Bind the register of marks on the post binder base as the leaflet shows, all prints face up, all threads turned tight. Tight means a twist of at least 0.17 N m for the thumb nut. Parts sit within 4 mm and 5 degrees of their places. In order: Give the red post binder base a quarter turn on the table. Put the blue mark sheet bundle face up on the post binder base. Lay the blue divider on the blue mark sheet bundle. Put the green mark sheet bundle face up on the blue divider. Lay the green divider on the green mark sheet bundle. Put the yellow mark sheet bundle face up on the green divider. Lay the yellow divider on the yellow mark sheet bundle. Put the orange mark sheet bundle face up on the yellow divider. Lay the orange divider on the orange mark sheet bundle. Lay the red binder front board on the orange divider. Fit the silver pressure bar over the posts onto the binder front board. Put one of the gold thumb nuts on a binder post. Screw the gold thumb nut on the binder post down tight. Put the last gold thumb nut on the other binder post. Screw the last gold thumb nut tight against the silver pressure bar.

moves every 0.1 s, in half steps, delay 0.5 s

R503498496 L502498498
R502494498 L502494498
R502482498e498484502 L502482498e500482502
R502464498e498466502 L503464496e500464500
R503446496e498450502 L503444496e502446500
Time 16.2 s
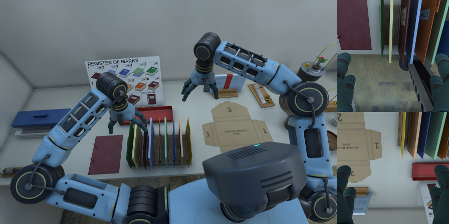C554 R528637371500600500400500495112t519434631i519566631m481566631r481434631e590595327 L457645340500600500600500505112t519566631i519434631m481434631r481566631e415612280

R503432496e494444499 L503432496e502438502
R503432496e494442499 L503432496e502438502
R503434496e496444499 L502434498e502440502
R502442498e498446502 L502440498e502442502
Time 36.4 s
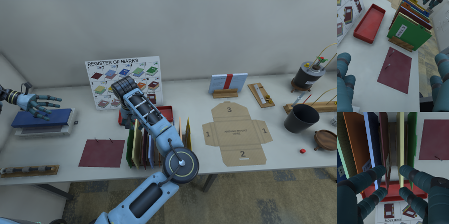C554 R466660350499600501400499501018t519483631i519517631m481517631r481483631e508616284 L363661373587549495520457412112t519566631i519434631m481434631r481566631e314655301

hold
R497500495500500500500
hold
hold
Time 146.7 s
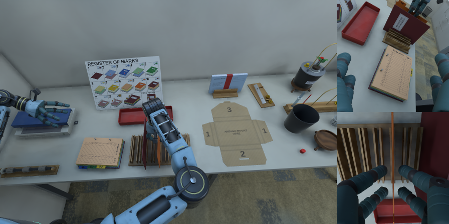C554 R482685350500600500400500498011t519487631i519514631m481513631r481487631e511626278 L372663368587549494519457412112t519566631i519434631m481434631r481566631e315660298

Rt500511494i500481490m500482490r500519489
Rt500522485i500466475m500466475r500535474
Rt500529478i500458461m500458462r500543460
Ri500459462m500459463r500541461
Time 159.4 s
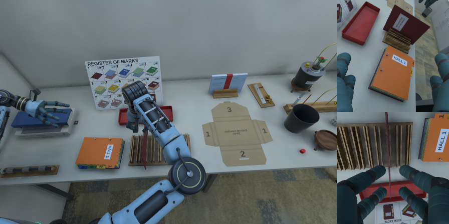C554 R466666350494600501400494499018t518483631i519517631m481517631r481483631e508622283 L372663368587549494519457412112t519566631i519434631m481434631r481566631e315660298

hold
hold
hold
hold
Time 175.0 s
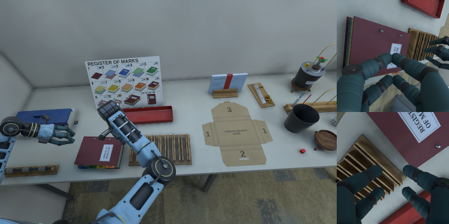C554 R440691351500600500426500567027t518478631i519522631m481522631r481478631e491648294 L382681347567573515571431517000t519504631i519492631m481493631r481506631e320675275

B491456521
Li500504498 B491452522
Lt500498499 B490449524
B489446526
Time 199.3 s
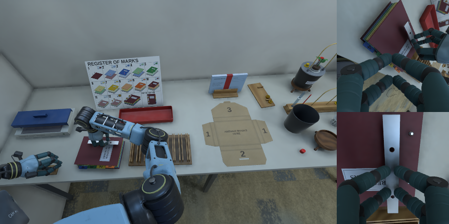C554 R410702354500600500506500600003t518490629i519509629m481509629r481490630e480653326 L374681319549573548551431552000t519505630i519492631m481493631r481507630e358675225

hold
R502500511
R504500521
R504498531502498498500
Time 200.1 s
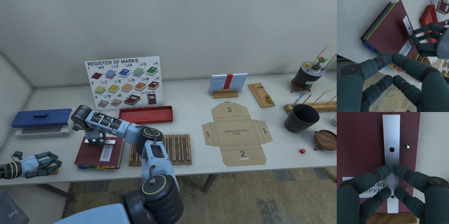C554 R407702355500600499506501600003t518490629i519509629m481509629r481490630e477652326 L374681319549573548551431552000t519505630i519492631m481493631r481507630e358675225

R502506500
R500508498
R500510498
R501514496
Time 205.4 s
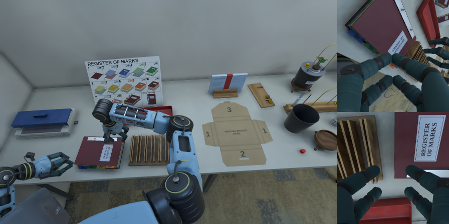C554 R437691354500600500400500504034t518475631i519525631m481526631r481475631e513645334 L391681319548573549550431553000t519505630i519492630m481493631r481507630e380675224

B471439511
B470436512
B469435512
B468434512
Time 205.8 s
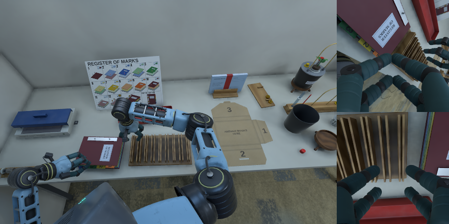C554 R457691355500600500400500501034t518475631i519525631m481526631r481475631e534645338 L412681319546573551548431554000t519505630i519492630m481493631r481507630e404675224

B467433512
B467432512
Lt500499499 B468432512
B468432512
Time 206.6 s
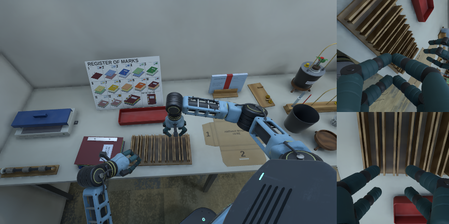C554 R509691360500600500400500494034t518475631i519525631m481526631r481475631e588645349 L466681321543573554545431557000t519505630i519492630m481493631r481507630e465675226

Lt500498499 B472442510
B474445510
B475448509
B477452509
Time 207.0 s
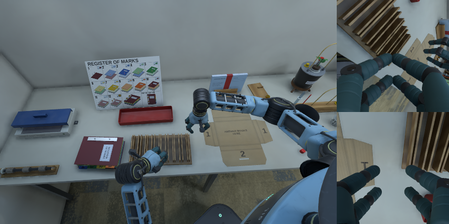C554 R536691365500600500400500491034t518475631i519525631m481526631r481475631e614645356 L494681324541573555543431559000t519505630i519492630m481493631r481506631e496675229

B479457508
B481462507
B483466506
B486471505
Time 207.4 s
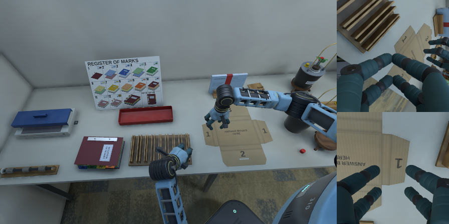C554 R558691370500600500401500488034t518475631i519525631m481525631r481475631e636645363 L518681328539573556541431560000t519505630i519492630m481493631r481506631e522675232

B488476504
Lm500503498 B491481504
B494487503
B496493501
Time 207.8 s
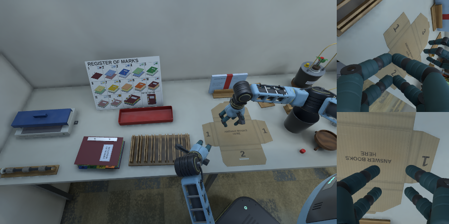C554 R575691373500600500401500485034t518475631i519525631m481525631r481475631e652645368 L536681331538573557540432561000t519505630i519492630m481493631r481506631e541675235

Lt500498500i500504499
hold
hold
Lt500497499
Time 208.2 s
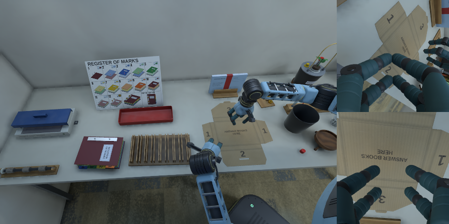C554 R584691376500600500401500484034t518475631i519525631m481526631r481475631e660645371 L545681332537573558539432562000t519505630i519492630m481493630r481506631e550675237

hold
hold
hold
hold
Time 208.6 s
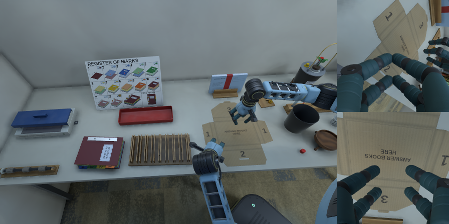C554 R585691376500600500401500484034t518475631i519525631m481525631r481475631e661645371 L546681332537573558539431562000t519505631i519492631m481493630r481506631e551675237

R531500527 Lt500498499
R562500558502500500500
R587500581504500501500
R598500590504498501500
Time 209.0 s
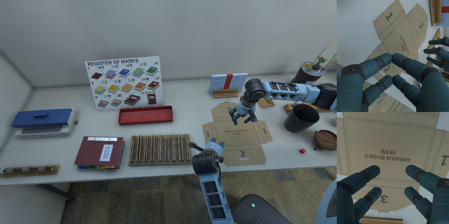C554 R585691376500600500401500484034t518475631i519525631m481525631r481475631e661645371 L546681332537573558539431562000t519505631i519492631m481493630r481506631e551675237

R599500592504498501500
R597500592
R595498591504500499500
R595500591504500499500
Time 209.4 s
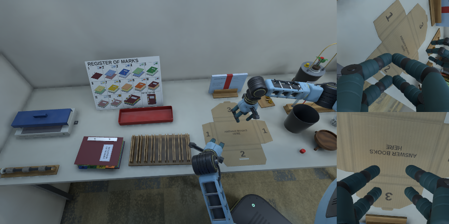C554 R592691383500600501401500484034t518475631i519525631m481526631r481475631e668644372 L546681332537573558539431562000t519505631i519492631m481493630r481506631e551675237

R597500592506500499500
R597500592 Li500503498
R597500592504498501500
R595498591504498501500
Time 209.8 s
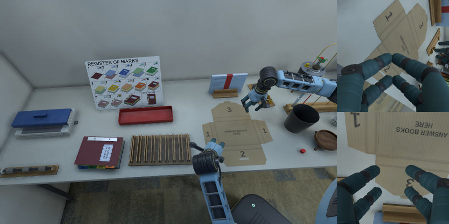C554 R607691398499600502401500483034t518475631i519525631m481526631r481475631e681641373 L546681332537573558539431562000t519505631i519492631m481493630r481506631e551675237

R597498592
R596498589506500499500
R594504589506500499500e512482500
R589512584
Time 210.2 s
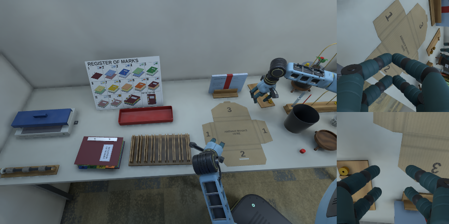C554 R623692414499600504401500483034t518475631i519525631m481526631r481475631e689637373 L546681332537573558539431562000t519505630i519492631m481493630r481506631e551675237

R574534568
R555558550504500501500
R531578527
R514584511
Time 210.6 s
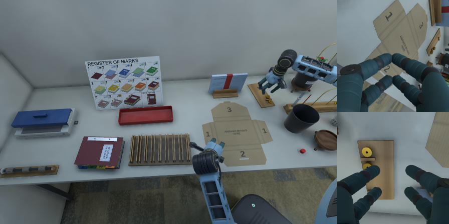C554 R638692430499600506402500482034t518475631i519525631m481526631r481475631e694635372 L546681333537573558539431562000t519505630i519492630m481493630r481506631e551675237

R504564501
R499536496502500498500
hold
R499502496
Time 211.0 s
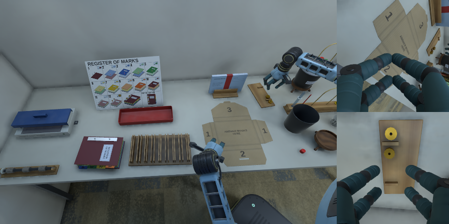C554 R648700440498600507402499482034t518475631i519525631m481526631r481475631e692636372 L546681333537573558539431562000t519505630i519492630m481493630r481506631e551675237

hold
hold
R499510496
R500522492
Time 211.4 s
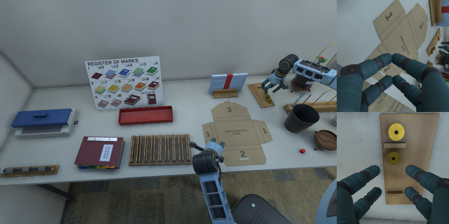C554 R649708440499600508402500482034t518475631i519525631m481526631r481475631e690639372 L546681333537573558539431562000t519505630i519492630m481493630r481506631e551675237

R500532492500498500500
R500534492
R499530494
R499526494
R499516496
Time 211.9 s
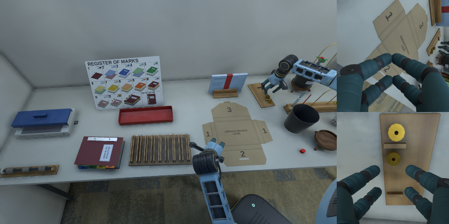C554 R649709440499600508402500482034t518475631i519525631m481526631r481475631e690639372 L546681333537573558539431562000t519505630i519492630m481493630r481506631e551675237

hold
hold
hold
hold
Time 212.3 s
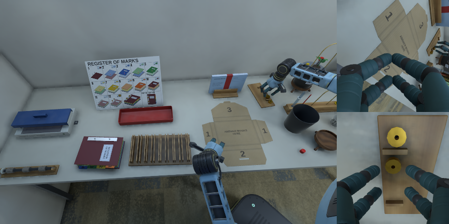C554 R649715439499600508402500481034t518475631i519525631m481526631r481475631e689641371 L546681333537573558539431562000t519505630i519492630m481493630r481506631e551675237

hold
hold
R499496496
hold
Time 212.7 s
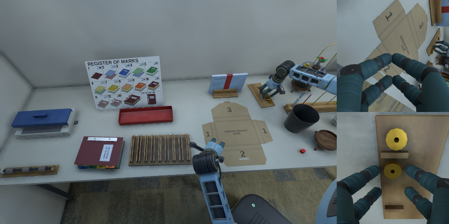C554 R649716439499600508402500481034t518475631i519525631m481526631r481475631e688642371 L546681333537573558539431562000t519505630i519492630m481493630r481506631e551675237

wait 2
Rt500506500i500495500m500494500r500506500
Rt500512500i500488500m500488500r500512500
hold
Rt500508497i500487496m500487496r500513496
Rt500517491i500473486m500474486r500526486
Rt500523487i500464478m500468480r500532480
R500496498i500467481m500476485r500524485
R500490498t500523489i500464478m500477485r500523485 Lr500497498
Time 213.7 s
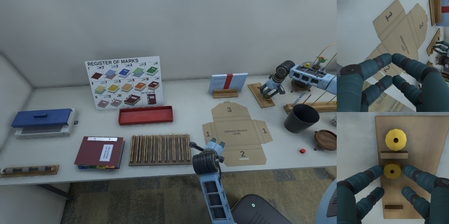C554 R649716439499600508402500481019t518483631i519518631m481517631r481483631e688642371 L546681333537573558539431562000t519505630i519492630m481493630r481506631e551675237

R501480496t500524488i500463477m500476484r500524484
R499470496i500463476m500476483r500524483
R499458496 Lm500503499r500497499
R498436498
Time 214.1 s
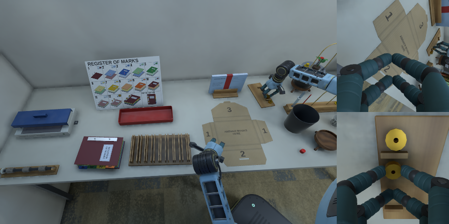C554 R649716439499600508402500481015t518485629i519517631m481505626r481495626e688642371 L546681333537573558539431562000t519505630i519492630m481493630r481506631e551675237

R497414493500496500500
R480406477500474500500
R460412457500448500500
R434436433500426500500
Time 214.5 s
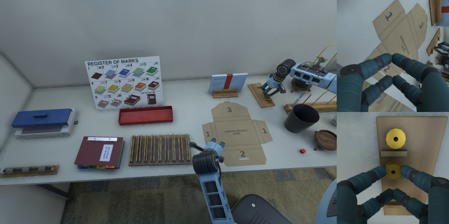C554 R649713439499600508402500481015t518485629i519516630m481505626r481495626e690640371 L546681333537573558539431562000t519505630i519492630m481493630r481506630e551675237

R414460413500416500500
R402480402498414500500e498496502
R397488397498414500500
R395490396498414502500 Lm500504499
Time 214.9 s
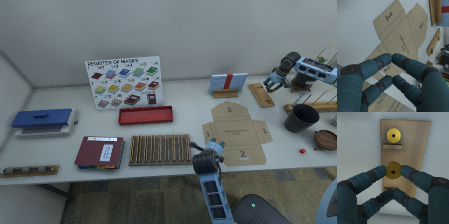C554 R646699437498600508405500470015t518485629i519516630m481505626r481495626e694636372 L546681333537573558539431562000t519505630i519492630m481493630r481506630e551675237

R393492394498412502500
R393492394498412502500
R395492395500412500500
R395492396500414500500
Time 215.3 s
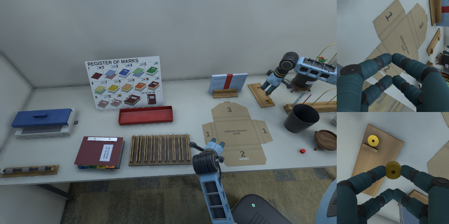C554 R632694422495600507428501430015t518485629i519516630m481505626r481495626e695635372 L546681332537573558539431562000t519505630i519492630m481493630r481506630e551675237

R395490396500414500500
R397490397498414502500
R397490397500414502500
R397490397500414502500
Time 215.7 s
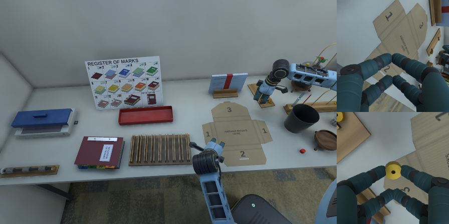C554 R615693405492600503470500405015t518485629i519516630m481505626r481495626e689637373 L546681332537573558539431562000t519505630i519492630m481493631r481506630e551675237

R402492402500420500500
R429492428500442500500t500523489m500476484r500523484
hold
hold
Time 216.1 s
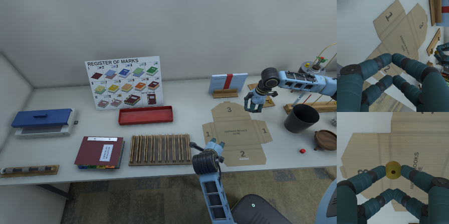C554 R598692389492600498518500402015t518485629i519516630m481505626r481495626e677640374 L546681332537573558539431562000t519505630i519492630m481493631r481506630e551675237

hold
hold
R500500498
B501501500
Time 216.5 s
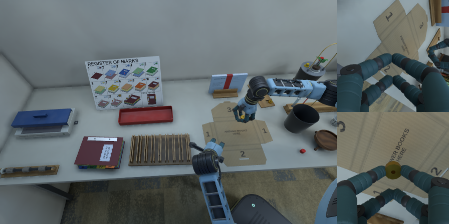C554 R585691376493600496552500415015t518485630i519516630m481505626r481495626e665641373 L546681332537573558539431562000t519505630i519492630m481493631r481506630e551675237

B502505499
B505510498
B508516497
B511521496
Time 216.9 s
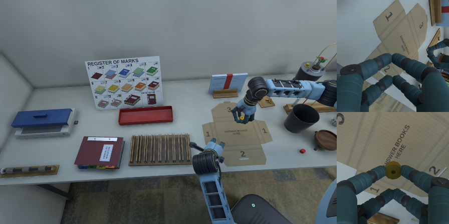C554 R585691376493600496553500415015t518485630i519516630m481505626r481495626e665642373 L546681332537573558539431562000t519505630i519492630m481493631r481506630e551675237

B513526495
B516531494
B518536494
B520540493
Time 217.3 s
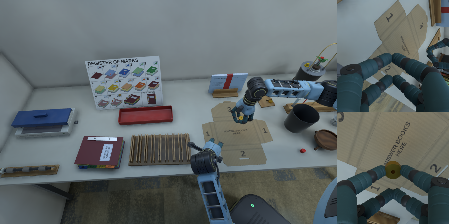C554 R582691375493600495553500415015t518485630i519516630m481505626r481495626e661642371 L543681332537573558539432562000t519505630i519492630m481493631r481506630e547675236

B523544492
B525549491
B527552490
B528555490
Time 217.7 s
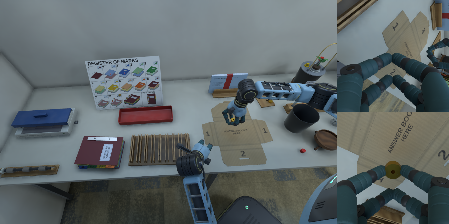C554 R569691372493600496551500414015t518485630i519516630m481505626r481495626e649642367 L530681330538573557540432561000t519505630i519492630m481493631r481506630e532675234

B530558490
B531561489
B532563488
B533564488
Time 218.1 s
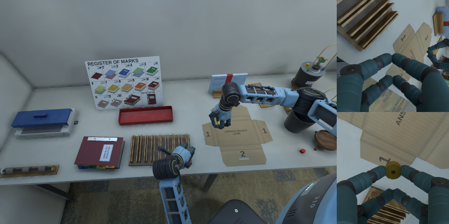C554 R550691368493600496549500413015t518485630i519516630m481505626r481495626e630642361 L510681327540573556542431560000t519505630i519492630m481493631r481506630e510675231

B534566488
Rt500522489i500463475 B534567488
B534567488
B534567488
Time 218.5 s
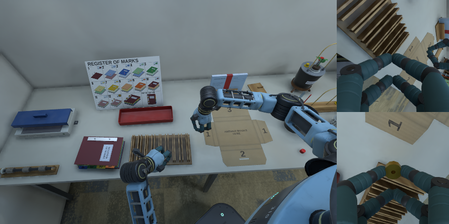C554 R526691364492600496546500411015t518485630i519516630m481505626r481495626e606642354 L484681324541573555543431558000t519505630i519492630m481493631r481506630e481675228

B535566487
B534565487
Rt500523489i500462474m500476483r500524483 B533564488
B532563489
